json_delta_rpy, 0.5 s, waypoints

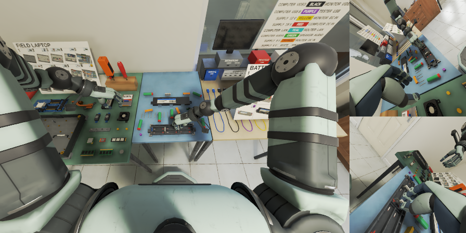R 405 -22 41, 2 12 -99, -2 99 12, 0, tips 13 34 105, 20 46 105, 6 46 105, -8 36 47. L 445 275 179, 0 0 -100, -34 94 0, 30, tips 12 -18 104, 18 -61 105, 3 -61 105, -10 -61 102. Base. Head 0 58. Camera 123 1 608, 53 0 -85, 0 -100 0

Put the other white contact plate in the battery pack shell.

{"right": {"position": {"x": 0.0, "y": -0.4, "z": -10.5}, "rotation": {"roll": -1.0, "pitch": -0.4, "yaw": 0.0}, "thumb": {"thumb_x": 1.9, "thumb_y": 14.0, "thumb_z": -5.0}, "index": {"index_x": -2.1, "index_y": -5.9, "index_z": -2.1}, "middle": {"middle_x": -0.8, "middle_y": -6.3, "middle_z": -3.0}, "ring": {"ring_x": 0.0, "ring_y": 0.0, "ring_z": -0.1}}, "left": {"position": {"x": 0.1, "y": -0.1, "z": 0.0}, "grip": 0.38, "thumb": {"thumb_x": 0.1, "thumb_y": 0.1, "thumb_z": 0.0}, "ring": {"ring_x": 0.0, "ring_y": 0.1, "ring_z": 0.0}}}
